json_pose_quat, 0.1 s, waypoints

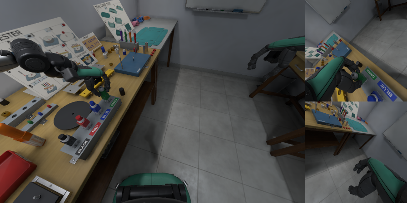R 491 -422 201, 0 0 -100, 98 20 0, 47, tips 15 16 125, 24 77 125, 6 78 125, -9 41 66, -21 39 60. L 483 202 112, -1 0 -100, -83 56 1, 21, tips 15 -28 125, 24 -64 126, 6 -65 126, -10 -40 66, -21 -39 60. Base. Camera 167 -2 428, 63 -2 -78, -3 -100 1
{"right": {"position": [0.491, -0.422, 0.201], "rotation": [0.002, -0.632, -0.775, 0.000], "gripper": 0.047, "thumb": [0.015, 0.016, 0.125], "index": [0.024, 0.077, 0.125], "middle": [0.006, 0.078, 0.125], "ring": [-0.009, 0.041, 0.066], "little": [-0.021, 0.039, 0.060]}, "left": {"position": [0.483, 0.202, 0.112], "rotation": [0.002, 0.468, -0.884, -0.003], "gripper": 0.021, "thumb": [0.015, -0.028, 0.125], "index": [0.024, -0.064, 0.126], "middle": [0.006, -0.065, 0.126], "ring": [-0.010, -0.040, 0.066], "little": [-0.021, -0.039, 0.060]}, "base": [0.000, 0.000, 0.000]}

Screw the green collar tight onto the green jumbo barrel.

{"right": {"position": [0.492, -0.423, 0.201], "gripper": 0.046, "thumb": [0.015, 0.015, 0.125], "middle": [0.006, 0.077, 0.125], "ring": [-0.009, 0.041, 0.067]}, "left": {"position": [0.485, 0.201, 0.113], "rotation": [0.004, 0.291, -0.957, 0.000], "gripper": 0.005, "thumb": [0.016, -0.044, 0.121], "index": [0.023, -0.058, 0.124], "middle": [0.006, -0.057, 0.123], "ring": [-0.010, -0.040, 0.063], "little": [-0.020, -0.039, 0.057]}}
